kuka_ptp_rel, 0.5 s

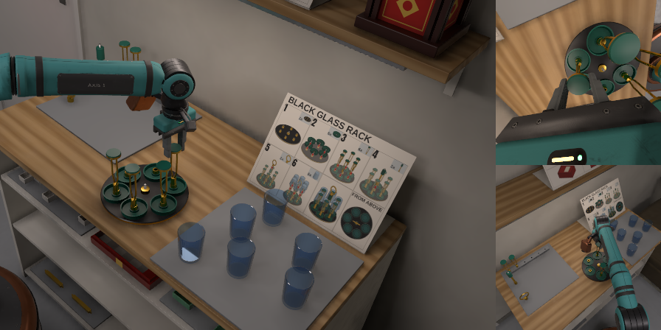R joints 46 9 87 0 84 -118, 543 -496 161, 0 0 -100, -95 31 0, 39. Base. Camera -449 -1083 1064, 73 27 -63, 43 -90 11

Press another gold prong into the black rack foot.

PTP_REL {A1 -0.04, A2 -0.17, A3 -1.45, A4 0.03, A5 1.46, A6 0.03}
GRIP(49.6)
